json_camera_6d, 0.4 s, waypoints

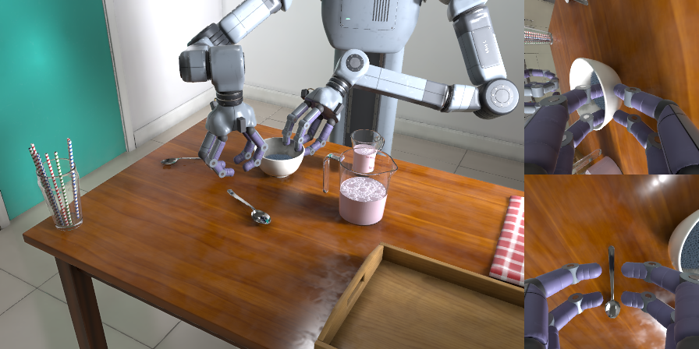R -67 -9 1293, 3 87 50, 85 -28 44, 24, tips 22 -21 156, 22 22 156, -22 22 156, -22 -22 156. L 92 -77 1437, -58 82 -6, 51 42 75, 9, tips 22 11 176, 22 -17 176, -22 -15 176, -22 12 175. Camera 741, -1 -85 -52
{"right": {"position": [-0.067, -0.009, 1.293], "rotation": [-0.526, -0.410, 0.745, 0.850, -0.283, 0.445], "gripper": 0.024, "thumb": [0.022, -0.021, 0.156], "index": [0.022, 0.022, 0.156], "middle": [-0.022, 0.022, 0.156], "ring": [-0.022, -0.022, 0.156]}, "left": {"position": [0.092, -0.077, 1.437], "rotation": [-0.636, -0.397, 0.662, 0.514, 0.421, 0.747], "gripper": 0.009, "thumb": [0.022, 0.011, 0.176], "index": [0.022, -0.017, 0.176], "middle": [-0.022, -0.015, 0.176], "ring": [-0.022, 0.012, 0.175]}}

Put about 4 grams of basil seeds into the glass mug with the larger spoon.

{"right": {"position": [-0.065, 0.061, 1.337], "rotation": [-0.519, -0.405, 0.753, 0.854, -0.279, 0.438], "gripper": 0.024, "thumb": [0.022, -0.021, 0.156], "index": [0.022, 0.022, 0.156], "middle": [-0.022, 0.022, 0.156], "ring": [-0.022, -0.022, 0.156]}, "left": {"position": [0.092, -0.078, 1.437], "rotation": [-0.636, -0.396, 0.662, 0.514, 0.423, 0.747], "gripper": 0.000, "thumb": [0.022, 0.009, 0.175], "index": [0.022, -0.013, 0.175], "middle": [-0.022, -0.011, 0.175], "ring": [-0.022, 0.009, 0.174]}}
